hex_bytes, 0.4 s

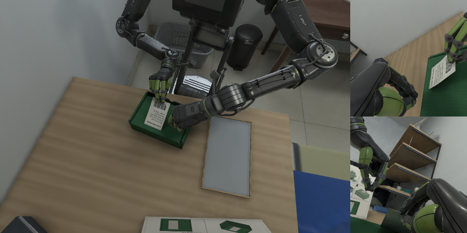R -40 648 407, -9 47 -88, -34 -84 -42, 0, tips 14 41 123, 23 52 125, 6 53 124, -10 43 56, -22 41 51. L 22 620 295, -21 98 -2, 97 21 11, 0, tips 15 -45 123, 23 -52 125, 7 -51 124, -10 -43 56, -22 -42 51. Base. Camera 798, 2 89 46, 100 -2 0

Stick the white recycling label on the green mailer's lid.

7B868F81175C7E07D7FFF80080080080080080080080080080080080080080080097B6299B47F57E87EBFFF800800800800800800800800800800800800800800800800800800
